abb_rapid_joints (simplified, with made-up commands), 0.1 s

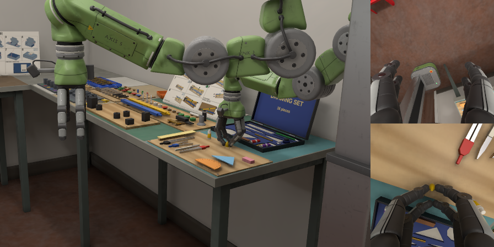R joints -10 18 13 65 140 119 125, 553 -112 15, 0 0 -100, 91 42 0, 9, tips 18 -12 147, 18 12 147, -18 8 145, -18 -6 145. L joints 54 -18 89 45 114 155 -143, 319 532 217, 0 0 -100, 92 -38 0, 126, tips 18 74 147, 18 -74 147, -18 -74 147, -18 74 147. Torso joints 772. Base. Camera -635 862 495, 80 -53 -26, -55 -84 3
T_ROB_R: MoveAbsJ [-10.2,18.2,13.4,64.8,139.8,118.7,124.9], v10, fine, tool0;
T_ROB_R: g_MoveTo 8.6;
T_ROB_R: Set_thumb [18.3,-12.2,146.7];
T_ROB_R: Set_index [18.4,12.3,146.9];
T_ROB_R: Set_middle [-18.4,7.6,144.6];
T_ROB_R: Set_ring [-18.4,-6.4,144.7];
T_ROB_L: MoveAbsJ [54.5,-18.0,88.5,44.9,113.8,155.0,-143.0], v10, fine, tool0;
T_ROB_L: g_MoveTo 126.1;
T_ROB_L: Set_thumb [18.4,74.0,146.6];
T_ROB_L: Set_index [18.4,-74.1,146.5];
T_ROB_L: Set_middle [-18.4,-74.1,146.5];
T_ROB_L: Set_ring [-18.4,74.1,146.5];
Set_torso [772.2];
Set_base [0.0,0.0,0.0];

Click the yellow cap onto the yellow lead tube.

T_ROB_R: MoveAbsJ [-10.3,18.1,13.5,64.9,139.7,118.9,124.9], v10, fine, tool0;
T_ROB_R: g_MoveTo 0.0;
T_ROB_R: Set_thumb [18.3,-6.9,144.8];
T_ROB_R: Set_index [18.4,4.3,144.2];
T_ROB_R: Set_middle [-18.4,6.6,143.5];
T_ROB_R: Set_ring [-18.4,-4.5,144.1];
Set_base [-0.1,0.0,0.0];
